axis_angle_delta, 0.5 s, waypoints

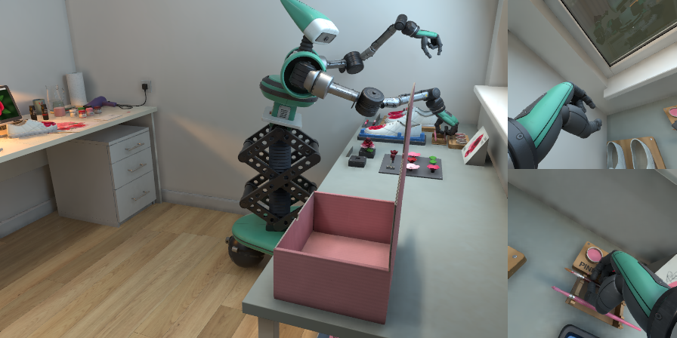R 731 -71 14, -4 23 -97, 96 -25 -9, 0, tips 18 34 106, 19 53 108, 6 43 71, -10 40 63, -21 39 57. L 699 126 365, 35 0 -94, -94 1 -35, 13, tips 15 -27 124, 15 -67 125, 6 -43 74, -10 -40 66, -21 -39 60. Base. Camera 51 -1978 519, -10 94 -34, 99 10 -2

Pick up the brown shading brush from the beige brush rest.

right position: 0.0 0.0 0.9; thumb: 0.0 0.4 -0.2; index: 0.1 -0.6 -0.3; middle: 0.0 0.0 -0.5; ring: 0.0 0.0 -0.5; little: 0.0 0.0 -0.4
left position: 0.0 0.0 0.0; gripper: 1.4; thumb: 0.0 0.0 0.0; index: 0.0 0.0 0.0; middle: 0.0 0.0 -0.1; ring: 0.0 0.0 0.0; little: -0.1 0.0 0.0
base: 0.0 0.0 0.0
